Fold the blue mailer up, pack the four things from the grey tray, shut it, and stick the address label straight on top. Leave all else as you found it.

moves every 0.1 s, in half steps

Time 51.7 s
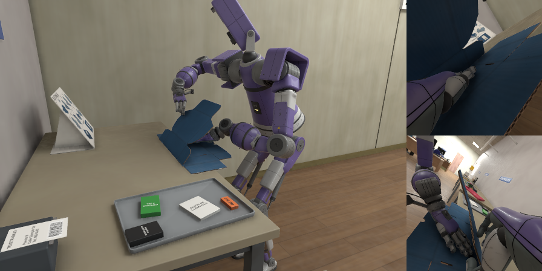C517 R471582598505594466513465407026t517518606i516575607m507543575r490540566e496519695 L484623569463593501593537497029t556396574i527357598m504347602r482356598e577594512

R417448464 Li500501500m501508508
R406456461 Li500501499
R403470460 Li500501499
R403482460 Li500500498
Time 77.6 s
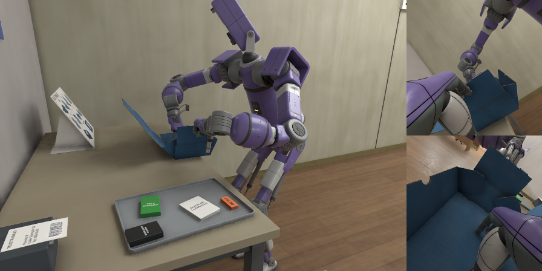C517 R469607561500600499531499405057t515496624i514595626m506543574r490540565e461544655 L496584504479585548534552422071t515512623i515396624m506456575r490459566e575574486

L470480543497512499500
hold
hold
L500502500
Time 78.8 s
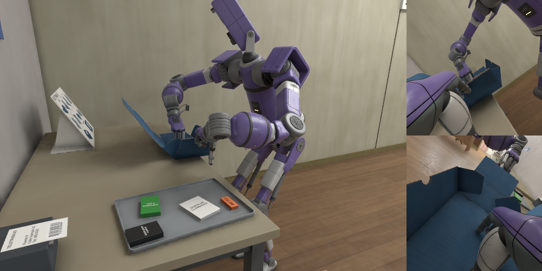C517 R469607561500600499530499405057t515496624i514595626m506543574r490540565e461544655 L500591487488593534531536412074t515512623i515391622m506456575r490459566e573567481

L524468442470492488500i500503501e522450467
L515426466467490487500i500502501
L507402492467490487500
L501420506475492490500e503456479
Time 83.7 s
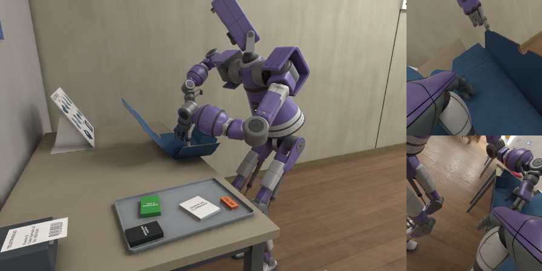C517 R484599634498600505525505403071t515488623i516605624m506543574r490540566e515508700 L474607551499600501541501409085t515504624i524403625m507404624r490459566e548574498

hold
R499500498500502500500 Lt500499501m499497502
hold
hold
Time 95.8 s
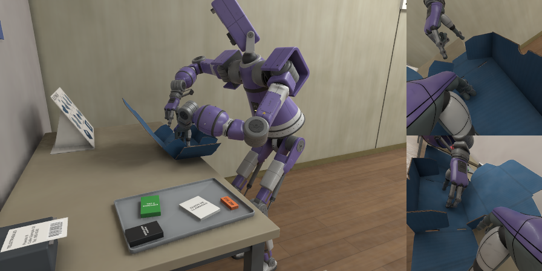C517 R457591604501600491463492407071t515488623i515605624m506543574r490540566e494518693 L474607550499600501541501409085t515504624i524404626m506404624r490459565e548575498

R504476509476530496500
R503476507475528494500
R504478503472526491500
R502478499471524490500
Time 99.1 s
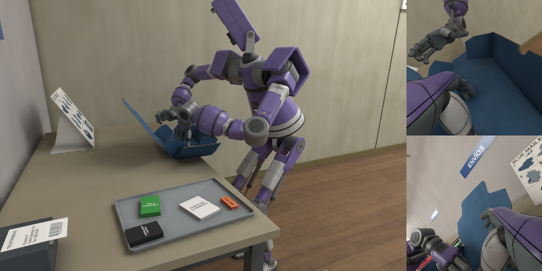C517 R458582588549517414419474448096t515465608i521627609m503617614r486608615e482532686 L474607550499600501541501409085t515504624i524404626m506404624r490459565e548574498

Rm501508496r501514493
Rm500503498
R502510481r500502499
R505522460
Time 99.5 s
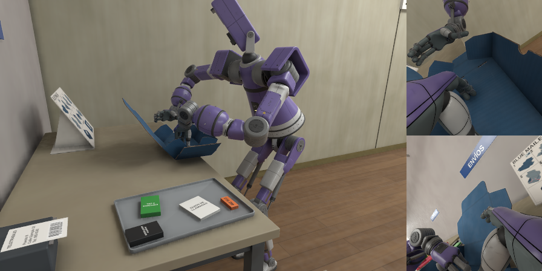C517 R458582588549517414419474448096t515464606i521630607m504630608r487630605e482533685 L474607550499600501541501409085t515504624i524404626m506404624r490459565e548574498

R512528461501500497500
R518528478503500496500
R525520497
R529512506501500497500
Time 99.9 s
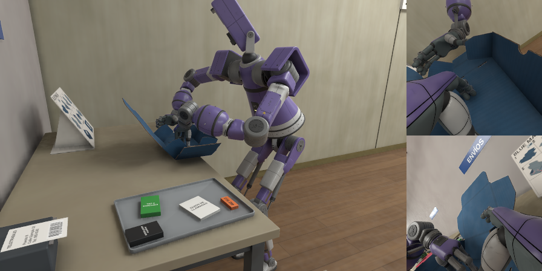C517 R462588582549517415418475448096t515464606i521630607m504630608r487631605e481538683 L474607550499600501541501409085t515504624i524404626m506404624r490459565e548574498

R532506511
R530506512499500503500
R530510512
R529512510497500504500
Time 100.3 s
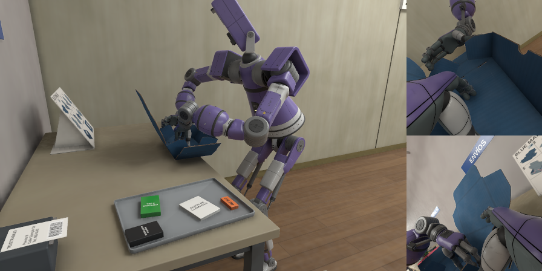C517 R469589585549518414418474448096t515464606i521630607m504630608r489632604e482537685 L474607550499600501541501409085t515504624i524404626m506404624r490459565e548574498

R532514511497498504500r498498501
R529514510499498503500r497498501
R528514511
R526514508500500500500r496498501
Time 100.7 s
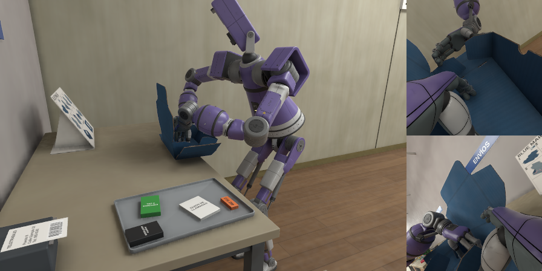C517 R475591587548518414420471448096t515464606i521630607m504630608r489631604e483537685 L474607550499600501541501409085t515504624i524404626m506404624r490459565e548574498

R521510501500506500500
R512506492499514498500r496499501
R507504486501520497500
R506504484501522497500r497499502
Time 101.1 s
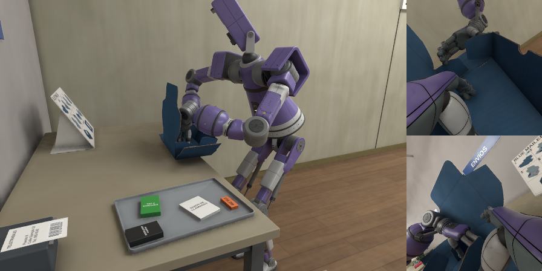C517 R478592586541518410416470456096t515464606i521630607m504630608r487631604e483538686 L474607550499600501541501409085t515504624i524404626m506404624r490459565e548574498

R504504489501516497500
hold
hold
R497502499t500501502i500498502m500498502r498496503
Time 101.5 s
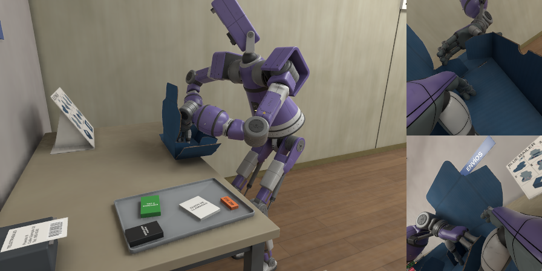C517 R478593585534518408413470462096t515464606i521630607m504630608r488632604e484540686 L474607550499600501541501409085t515504624i524404626m506404624r490459565e548574498

R495502498t500507507i500493506m500493506r500491507
R493502499499502498500t500512510i500488510m500488510r500487511
R493502499t500512508i500488509m500488509r499487510
R495502498501502497500t500506505i500497502m500499501r498492505
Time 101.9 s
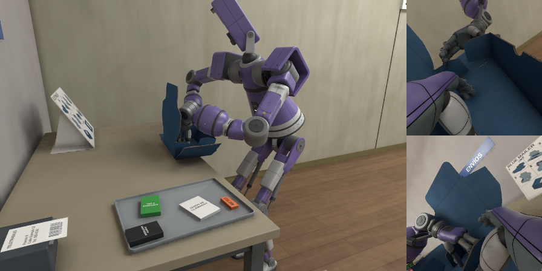C517 R477592585534517408413469462096t516470613i521621615m504621616r489626610e484539686 L474607550499600501541501409085t515504624i524404626m506404624r490459565e548574498

R494502496501502497500t499500499i500502498m500504496r498494503
R494502496i500503497
R494502496501502497500t499503501i500497501m500498501r498492505
R495502498501502497500
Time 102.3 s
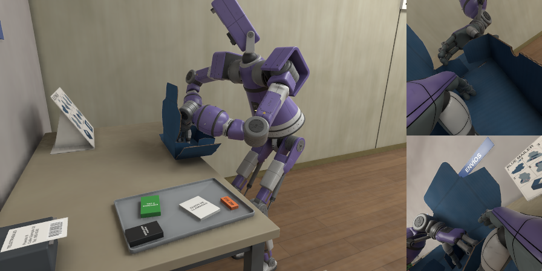C517 R476592585533518407412469463096t515471613i521620615m504623614r490622612e483539686 L474607550499600501541501409085t515504624i524404626m506404624r490459565e548574498

R493502499
R493502499499502498500
R493502499t500502501i500499501m500499501
R493502499501502497500t500503501r497496502
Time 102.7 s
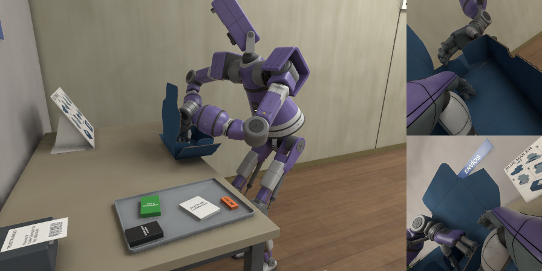C517 R475592584531518407412469465096t516475615i521616617m504619617r490618615e483539686 L474607550499600501541501409085t515504624i524404626m506404624r490459565e548574498

R492502497501502497500t500504501i500498501m500498501r497496502
R492502497t499505502i500497502m500497501r497495503
R493502499500502496500t499506503i500496502m500496502
R493504499t500506503i500496502r497496502
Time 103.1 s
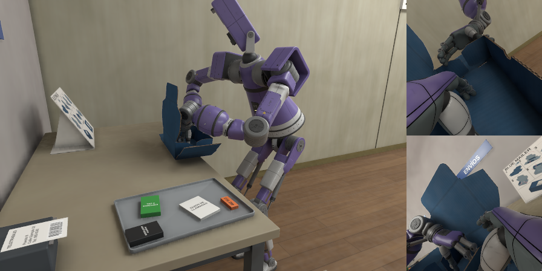C517 R474592584530518406411469466096t515479617i521613619m504616619r491615617e483539686 L474607550499600501541501409085t515504624i524404626m506404624r490459565e548574498

Rt500507503i500496502m500497502r497496502
Rt500508503i500496502m500497502
R497504499501500497500t500508503i500496502m500496502r496496503
Rt501509503i500495502m500496501r496495503
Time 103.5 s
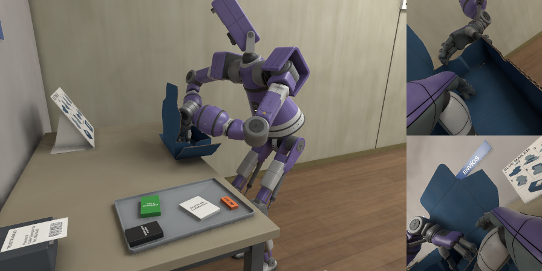C517 R474592584530518406411469466096t515485620i521608621m504612621r491614618e483539685 L474607550499600501541501409085t515504624i524404626m506404624r490459565e548574498

Rt501510503i500495502m500496501r496494503
Rt500507502m500497502r496493503
R496504497t501507502i500496502m500493504r496492503
Rt501505502i500497502m500495503r496488503 L503510496t500495501i500503500m500501501
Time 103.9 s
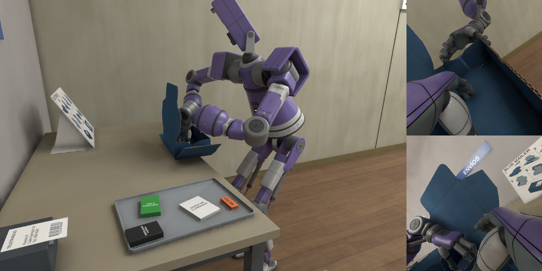C517 R474592584530518406411469466096t514489622i521602624m505607624r491612619e483539686 L474607550499600501541501409085t515504624i524404626m506404624r490459565e548574498

Rt501503502i500499502 L504482498t500490501i500506500m500504501r500500499
Rt500501501i500501501m499500501 L506448504498498501500t500483502i500508501m501507501r500500497
R499504498t500501501i500502500 L510416515498492514500t501482500i499509500m500509500
Rt500501500m499501500r496492502 L516404524494486525500t501486499i499508500m500508499r500500497
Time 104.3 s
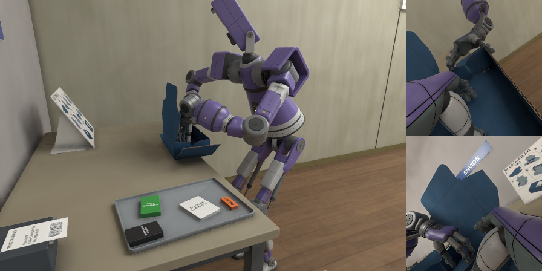C517 R474592584529518406411469466096t515486622i521603625m505605626r491608620e483539685 L476598552495600499543501410061t515488626i523413626m506411625r490459563e547572496

Rt500501500i500502499 L510408531495482527500t500509499i500497499m500501500r500501503
L504442522499488516500t499508499i501500499m500504500
Rt500500501m500501500 Lt499501499m500501500
Lt500488499i500506500m500505500r500499500
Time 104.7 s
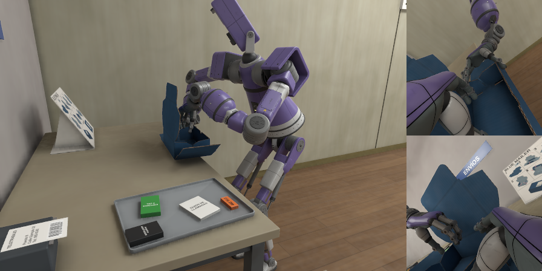C517 R474591584529518406411469466096t515485622i521601626m504605625r491607620e483539685 L477585556483598497550506414060t515490624i524415625m506416625r490460565e547571494

Rt500501500 Lt500498500i500503500m500503500r500500501
R500500500500500500500 L500500500500500500500t500496500i500504500m500504500r500499500
Lt500492499i500506500m500506499r500500498
Lt501485498i499509500m500508499r500500497
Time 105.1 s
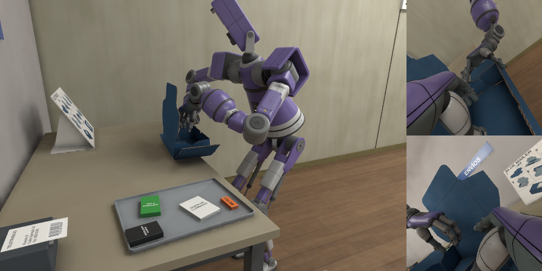C517 R474591584529518406412467466096t515485621i521601626m504606626r490606620e483539685 L477585556483599497550506414046t515482624i524421625m506421625r490459565e547571494

Lr500500497
Lr500500497
R500504500 L499496503t499514502i501494500m500494501r500500503
R500508500501500493500 L500482509500496504500t499518502i501491500m500492501
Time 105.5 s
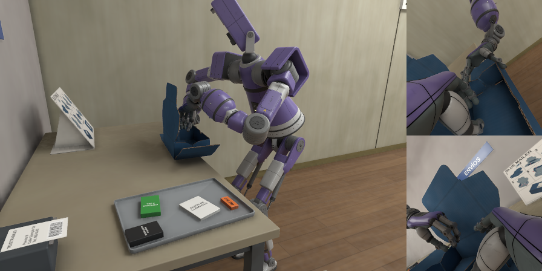C517 R474591584529518406412467466096t515485621i521601626m504606626r490606620e483539685 L477585556483599497550506414033t516474623i523426625m506425624r490460562e547571495

R500510500502500490500 L498462519501492511500
L489438536502488514500
L479424550503486516500e451502546
L468418555504484518500e440506564
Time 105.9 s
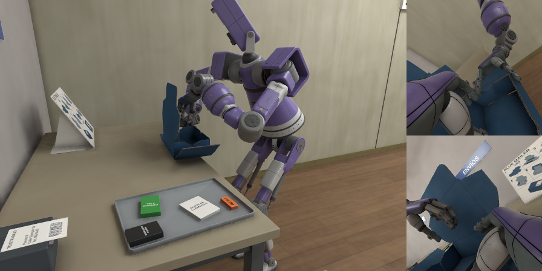C517 R474591584529517406411469467096t515485621i521601626m505606626r492607620e483540685 L475576561476597496555511417055t515488624i524419625m506419625r490460566e541570499

R501508502 L459428548505486515500e440508575
L441446535e443490562
L426466522502496504500
L423484501
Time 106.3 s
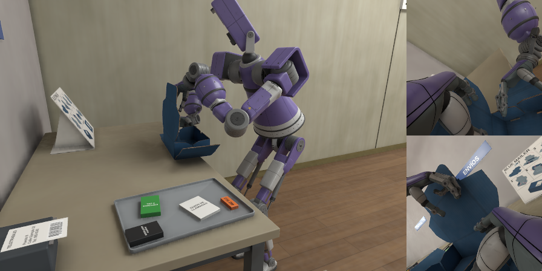C517 R474592584529517406411469467096t515485621i521601626m505606625r492607620e483540685 L463562570468595497560517422055t515488624i524418625m506418625r490460566e529568511

L426496489
L431504482
L435510480r500500501e485474496
L438516476e488474493
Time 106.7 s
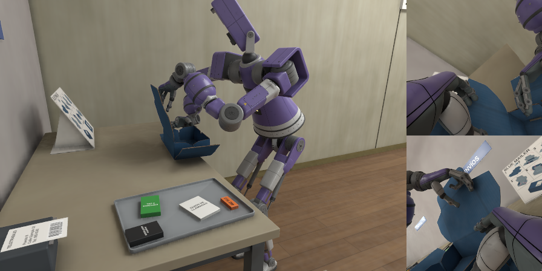C517 R474592584529517406411469467096t515485621i521601626m505606625r492607620e483540685 L449562567468595497560517422054t515488624i524418625m506420625r490460566e525563513

L445518477e489474492
L467512487m500498501e493484494
L493504494
L531492501m499497501
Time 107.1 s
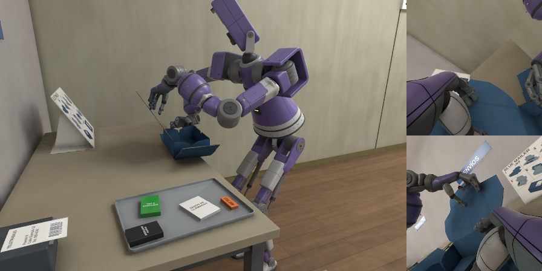C517 R474592584529517406411469466096t515485621i521601626m505606625r492607620e483540685 L442564564468595497560518422055t515489624i524418625m507419625r490460566e523560512

L561486502
L575486495499502498500
L574490483500504496500
L572498455504508494500m500501499
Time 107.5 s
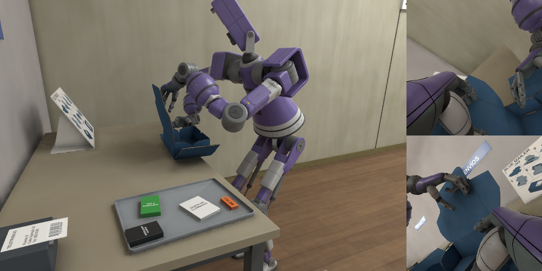C517 R474592584529517406411469466096t515485621i521601626m505606625r492607620e483540685 L455561563468595497559517421056t515489624i524418625m506417626r490460566e529563506

L569506432505512491500
L567512417505514491500
L568512415506514490500
L565512414506514490500
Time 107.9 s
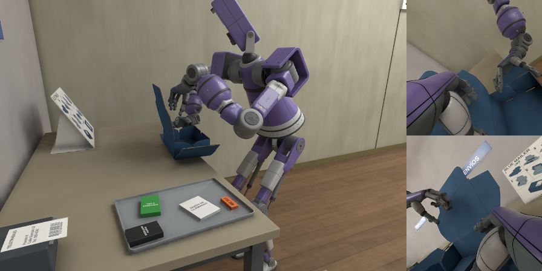C517 R474592584529517406411469466096t515485621i521601626m505606625r492607620e483540685 L469563548473596503553518417056t515489624i524418625m506418625r490460566e542567495

L566514411504516489500
L562514411505514491500
L560516407507512492500
L552518404510508493500
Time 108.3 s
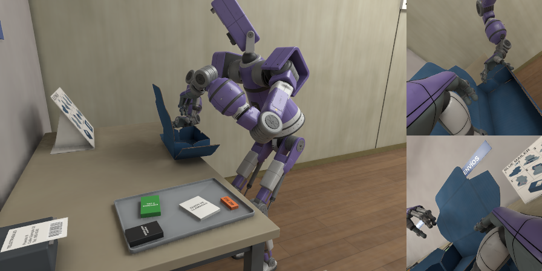C517 R474592584529517406411469466096t515485621i521601626m505606625r492607620e483540685 L482565530478597509546519413056t515489624i524418625m506418625r490460566e556568486

L548520400511506495500
L541518401509506496500
L541518401510506498500
L542518402510504498500
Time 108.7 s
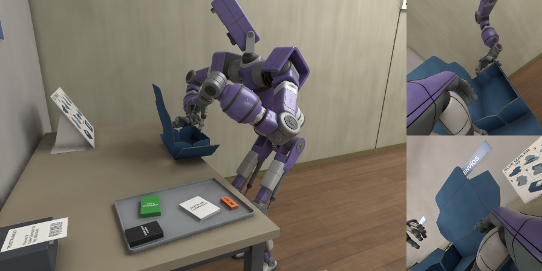C517 R474592584529517406411469466096t515485621i521601626m505606625r492607620e483540685 L492569510481597517543524413056t515489624i524418625m506418625r490460566e570567481

L543520400510504498500
L541520401509504496500
L540520402509504496500
L540520402510504498500
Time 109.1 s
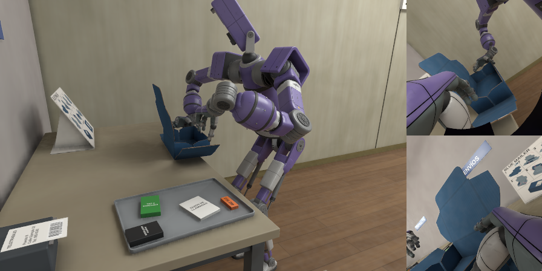C517 R474592584529517406411469466096t515485621i521601626m505606625r492607620e483540685 L501573490484595525541530414056t515489624i524418625m506418625r490460566e577564478

L537526409513504498500e514472482
L529546431516504501500e514478487
L517568457522504505500e504498498
L506588484528504511500e487526515
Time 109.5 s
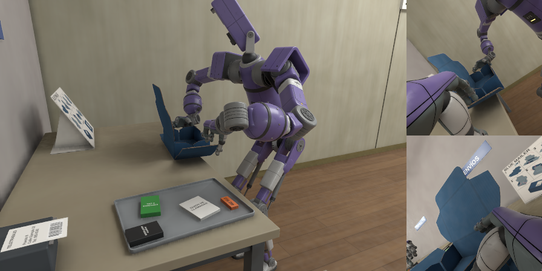C517 R474592584529517406411469466096t515485621i521601626m505606625r492607620e483540685 L507582475483591538538541417056t515489624i524418625m506418625r490460566e579561476

L497592499528502513500
L495562504518500509500
hold
hold
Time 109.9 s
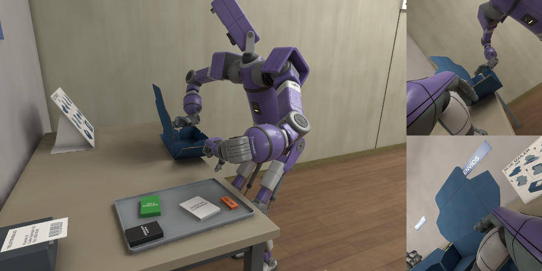C517 R474592584529517406411469466096t515485621i521601626m505606625r492607620e483540685 L506594476477584550534555423056t515489624i524418625m506418625r490460566e576566479

L501500502499500498500
L498504505499502498500
L490518525500506500500
L479532545500508500500
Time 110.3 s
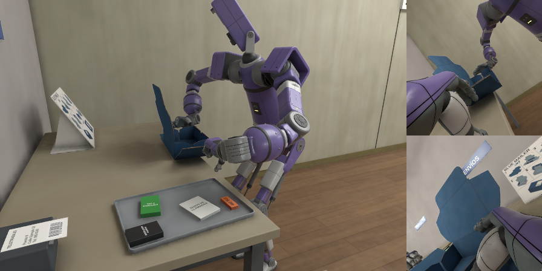C517 R474592584529517406411469466096t515485621i521601626m505606625r492607620e483540685 L506595478478584550533554423056t515489624i524418625m506418625r490460566e576567480

L478534557502510499500
L478518552503508501500
L480488551500506500500
L481460549497504499500
